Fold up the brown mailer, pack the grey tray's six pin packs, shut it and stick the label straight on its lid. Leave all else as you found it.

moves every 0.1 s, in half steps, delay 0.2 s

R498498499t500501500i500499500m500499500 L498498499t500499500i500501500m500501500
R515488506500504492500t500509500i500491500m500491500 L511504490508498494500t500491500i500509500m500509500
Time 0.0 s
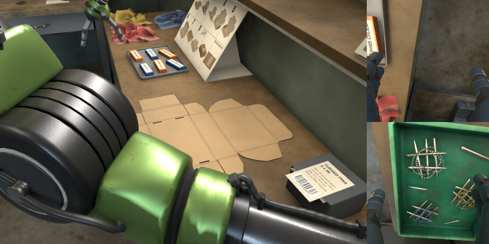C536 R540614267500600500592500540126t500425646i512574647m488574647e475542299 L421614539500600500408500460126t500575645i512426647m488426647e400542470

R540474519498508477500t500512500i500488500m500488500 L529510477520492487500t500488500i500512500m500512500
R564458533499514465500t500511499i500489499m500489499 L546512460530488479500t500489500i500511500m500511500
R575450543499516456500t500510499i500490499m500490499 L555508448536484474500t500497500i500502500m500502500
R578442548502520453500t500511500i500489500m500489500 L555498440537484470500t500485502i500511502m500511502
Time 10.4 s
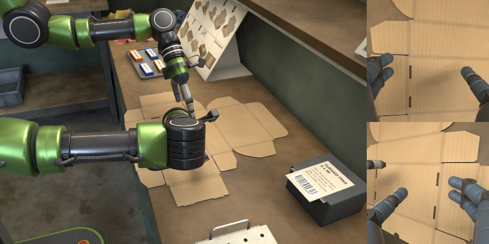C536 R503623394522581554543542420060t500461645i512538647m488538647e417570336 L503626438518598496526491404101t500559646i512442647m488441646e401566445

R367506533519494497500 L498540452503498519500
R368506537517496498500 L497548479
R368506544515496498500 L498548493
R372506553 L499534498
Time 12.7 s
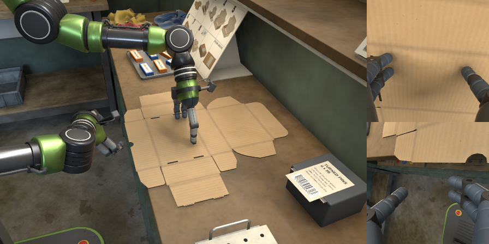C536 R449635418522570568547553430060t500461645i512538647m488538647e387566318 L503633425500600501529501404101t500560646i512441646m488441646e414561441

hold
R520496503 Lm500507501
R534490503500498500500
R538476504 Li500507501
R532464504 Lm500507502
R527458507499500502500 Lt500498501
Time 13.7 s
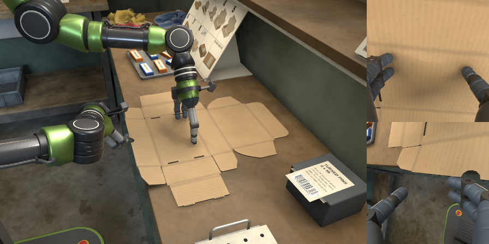C536 R454629418520571568547554430059t500461645i512536646m488538647e388567321 L504633425501600501529500404101t500560646i512442646m488441646e414561441

R548466515503496505500i500505501 Lt500498501
R549472517502496507500i500507502
R551476518502496509500i500508502 Lt500497501
R550480515501496511500i500506501
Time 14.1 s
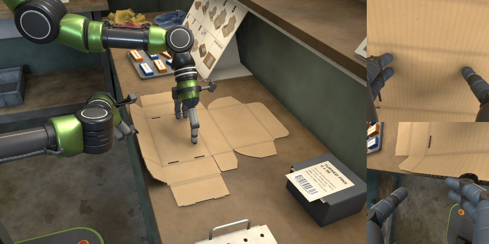C536 R460622420517571568545556430058t500461645i512534646m488538647e389568323 L504633425501600501529501404101t500560645i512442647m488441646e414561441

R548484513503496513500 Lm500509502
R550488513503498513500
R550494513502498515500
R552500514502498515500
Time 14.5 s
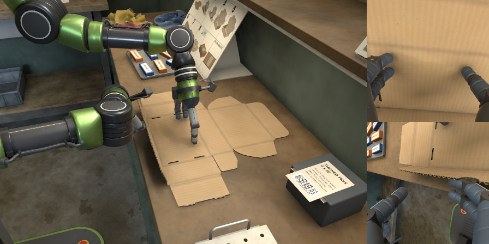C536 R466619422511571569542560432060t500461645i512538647m488538647e395569328 L504633425501600501529501404101t500560646i512442647m488441647e414561441

R552506514504496518500i500504500 Lt500496500
R548512513504496518500
R544516512504496516500 Li500507501
R530514510i500504500 Lt500496501
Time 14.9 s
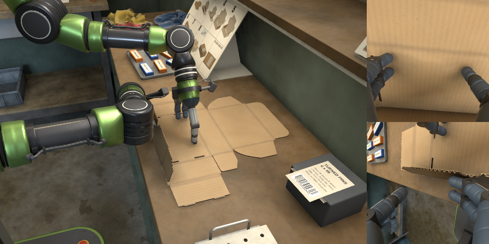C536 R474619424504571570537564433060t500461645i512538647m488538647e403570333 L504633425500600501529501404101t500560645i512442647m488441647e414561441

Lm500510502
R509504505499500502500i500503500
hold
hold
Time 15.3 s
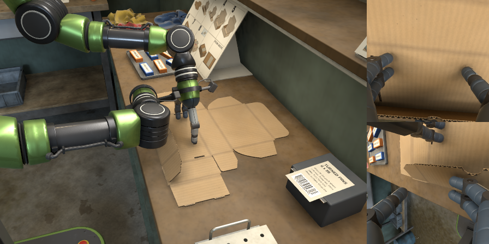C536 R478621425499570571534567434061t500461645i512539646m488538647e410570337 L504633425500600501529501404101t500560645i512442647m488441647e414561441

hold
R481492476501500504500i500502501 Lt500495501m500511501
R461482446502500509500 Lt500495502
R451486410503498511500
R458492385503498511500 Li500507501m500511502
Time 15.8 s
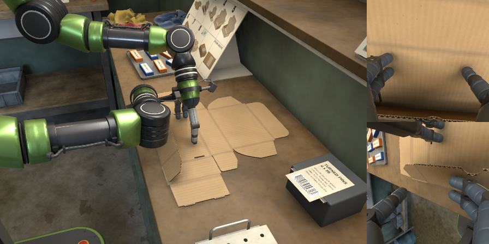C536 R477621424498570571534567434060t500461645i512538646m488538647e410570337 L504633425500600501529501404101t500560645i512442647m488441647e414561441

R476500372
R496502367 Lt500494501
R512510369i500499499 Lt500494501
R528520373i500498499
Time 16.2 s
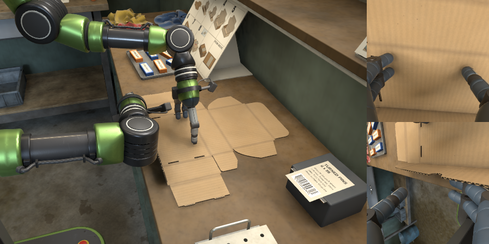C536 R471619409494569572530570435061t500461645i512540647m488538647e400570333 L504633425500600501529501404101t500560646i512442646m488442646e414561441

R542528381 Lt500494501i500507502
R555530395i500499500
R572518430 Lt500493501
R584504471 Lm500512502
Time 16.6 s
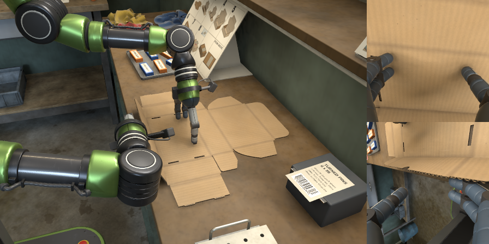C536 R474621388494569573530571436060t500461645i512539646m488538647e401570335 L504633425500600501529501404101t500560646i512442646m488441646e414561441

R590492514
R583488545 Li500508501
R562486570 Lm500513502
R535486586 Li500509501
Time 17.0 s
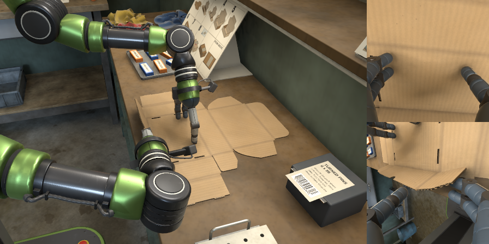C536 R486623381493569572530571436060t500461645i512538647m488538647e414570334 L504633425500600501529501404101t500559645i512441647m488441646e414561441

R505486590
R481488586 Li500509502m500514502
R463494571i500499500
R454500556
